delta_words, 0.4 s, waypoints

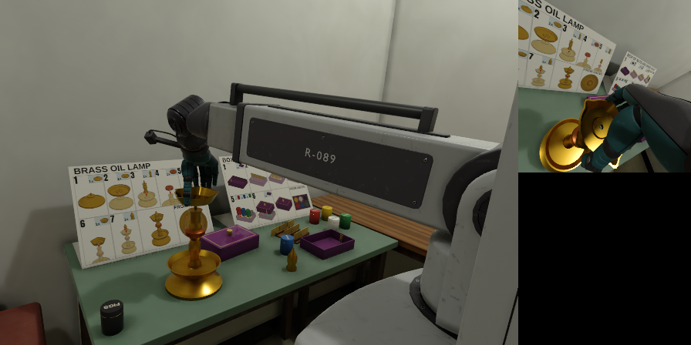R -151 241 767, -1 100 0, 5 0 100, 93, tips 16 -10 121, 21 105 118, 4 106 123, -12 99 119, -28 98 100. Base. Camera 493, 1 22 97, 100 -6 0

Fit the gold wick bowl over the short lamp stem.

R down 8 close 7t497507501i497492502m503491502r500500500 B500500500
